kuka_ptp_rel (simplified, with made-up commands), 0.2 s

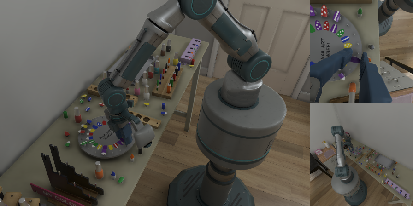R joints -64 41 103 -1 48 -21, 254 450 876, -8 -19 -98, -99 9 7, 25. Torso joints 189. Base. Camera -248 969 1672, 46 -61 -64, -78 -63 5

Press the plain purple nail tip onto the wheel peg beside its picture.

PTP_REL {A1 -0.16, A2 0.21, A3 1.18, A4 -0.68, A5 -0.65, A6 -4.22}
GRIP(0.0)
